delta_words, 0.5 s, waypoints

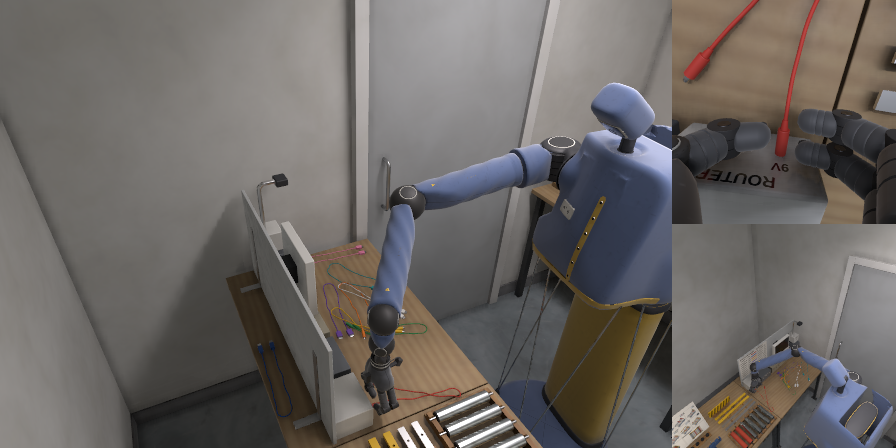R 92 1338 965, -3 100 -2, 48 0 -88, 21, tips 0 -23 159, 15 21 160, -15 21 160. Base. Camera 1389, -2 56 83, 100 3 0

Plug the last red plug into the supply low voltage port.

R right 56 up 23 away 50 tipnear 1 cw 23 close 1t500501500i500500500m500500500 B500500500
